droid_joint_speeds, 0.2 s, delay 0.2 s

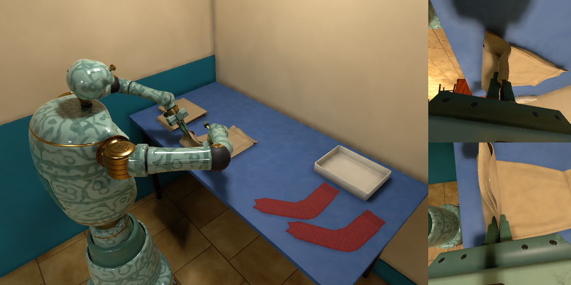R joints 93 38 -105 92 113 -46 -36, 546 -93 888, 16 54 -82, 98 0 20, 5. L joints 89 40 -100 93 110 -50 -34, 549 103 891, 18 -54 -82, 98 1 21, 5. Torso joints 307. Base. Camera -135 -984 1778, 50 62 -61, 76 -65 -4

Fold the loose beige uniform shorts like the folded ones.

[0.00, 0.00, 0.00, 0.00, 0.00, 0.00, 0.00, 0.98, 0.00, 0.00, 0.00, 0.00, 0.00, 0.00, 0.00, 0.98, 0.000, 0.109, 0.000, 0.00]
